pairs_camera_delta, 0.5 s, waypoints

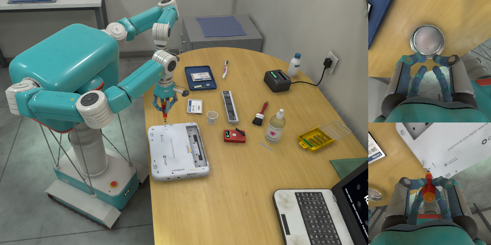R -77 -59 1188, -4 71 70, -94 21 -27, 17, tips 0 -16 122, 14 0 122, 0 14 122, -16 0 122. L -106 -245 1451, -3 72 70, 15 69 -71, 22, tips 0 18 123, 18 0 123, 0 -17 123, -18 0 123. Base. Camera 1674, 3 -72 -69

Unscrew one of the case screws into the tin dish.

R: position x=+0 y=+2 z=+3 rotation rx=-2.1 ry=+43.5 rz=+43.0 grip=-15 thumb thumb_x=+1 thumb_y=+30 thumb_z=-24 index index_x=-40 index_y=+6 index_z=-38 middle middle_x=+4 middle_y=-42 middle_z=-43 ring ring_x=+39 ring_y=+7 ring_z=-34 | L: position x=+0 y=+0 z=+0 rotation rx=+0.0 ry=+0.0 rz=+0.0 grip=-1 thumb thumb_x=+0 thumb_y=-1 thumb_z=+0 index index_x=+0 index_y=+0 index_z=+0 middle middle_x=+0 middle_y=+0 middle_z=+0 ring ring_x=+0 ring_y=+0 ring_z=+0 | base forward=+0 left=+0 turn_left=+0.0
